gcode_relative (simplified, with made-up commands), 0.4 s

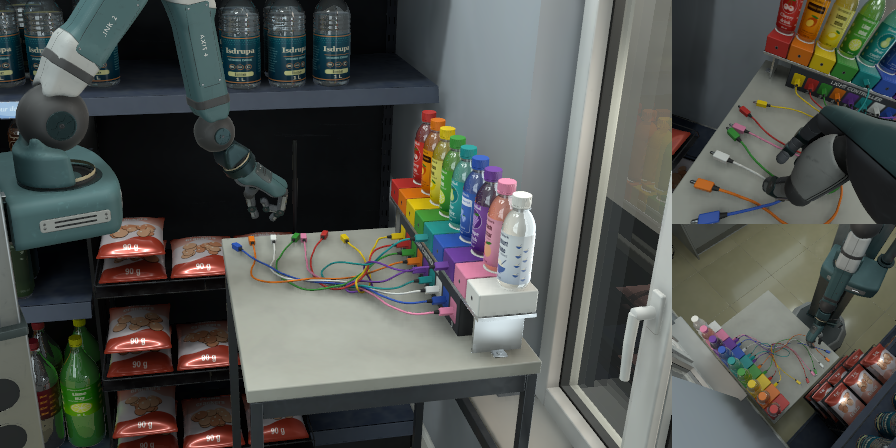R 464 56 107, 4 39 -92, 88 -46 -15, 11, tips 15 29 124, 15 65 125, 6 43 74. Base. Camera -174 -1384 752, 45 80 -39, 87 -48 1

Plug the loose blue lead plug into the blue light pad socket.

G91 G1 X-21.7 Y45.3 Z-35.2 A-3.2 B-3.6 C12.0 S10.7
